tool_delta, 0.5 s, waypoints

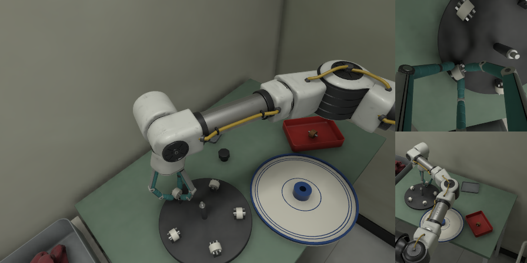R -120 612 370, -2 100 1, -12 1 -99, 24, tips 0 -21 199, 12 7 197, -18 10 199. Base. Camera 667, -8 71 70, 99 11 0

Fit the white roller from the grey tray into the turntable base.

R500500506500500492485t500509498i498498499m510488495 B500500500
